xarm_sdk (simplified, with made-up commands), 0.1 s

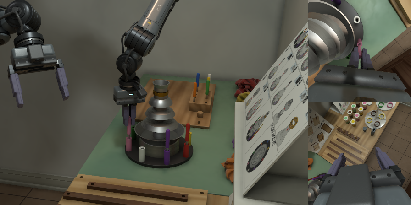R 371 -336 1197, 56 -32 -77, -50 -87 0, 94. L 333 70 964, -1 0 -100, -64 -77 1, 12. Camera 1033 -952 1561, -47 79 -39, 86 52 2
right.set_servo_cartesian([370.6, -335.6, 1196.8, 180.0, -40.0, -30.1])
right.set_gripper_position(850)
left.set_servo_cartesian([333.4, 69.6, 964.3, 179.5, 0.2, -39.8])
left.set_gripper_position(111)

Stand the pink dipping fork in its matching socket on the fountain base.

right.set_servo_cartesian([370.7, -335.7, 1196.8, 180.0, -40.1, -30.1])
left.set_servo_cartesian([333.7, 69.6, 959.7, 179.6, 0.0, -39.8])
left.set_gripper_position(3)
